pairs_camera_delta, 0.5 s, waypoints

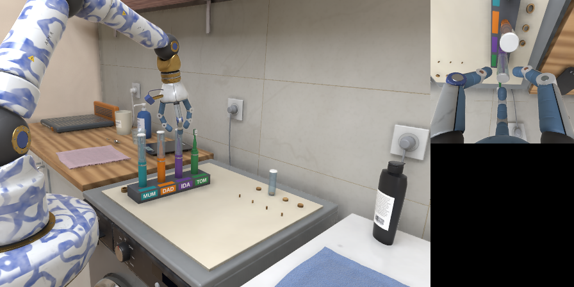R -118 -52 1044, 10 92 38, -27 -35 90, 43, tips 0 -29 146, 25 15 147, -26 15 146. Base. Camera 441, 3 -96 -26

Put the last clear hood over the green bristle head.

position x=+74 y=-17 z=-15 rotation rx=+1.2 ry=+0.6 rz=-2.3 grip=+1 thumb thumb_x=+0 thumb_y=-1 thumb_z=-1 index index_x=+0 index_y=+0 index_z=+0 middle middle_x=+0 middle_y=+0 middle_z=+0 | base forward=+0 left=+0 turn_left=+0.0
